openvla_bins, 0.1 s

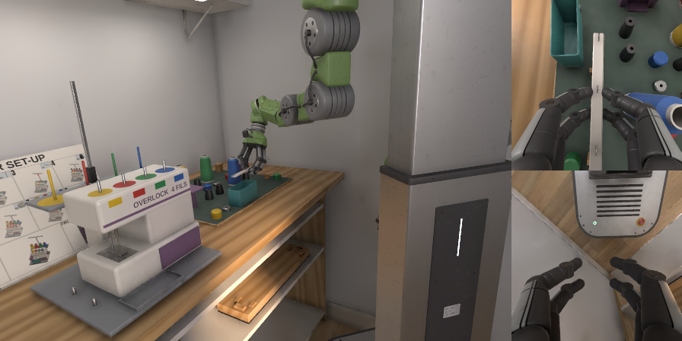R 505 224 1229, 7 96 27, -97 13 -20, 40, tips 18 -28 146, 18 28 147, -18 28 147, -18 -28 147. L -22 -4 1313, -18 98 -9, -83 -10 54, 10, tips 18 14 145, 18 -13 145, -18 -13 145, -18 13 146. Base. Camera 1236, -7 -96 -27

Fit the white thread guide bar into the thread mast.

128 128 128 128 128 128 81 128 128 128 128 128 128 128 128 128 128 128 128 117 117 118 129 128 130 0 128 126 127 128 130 126 128 130 126 128 126 126 128 128 128
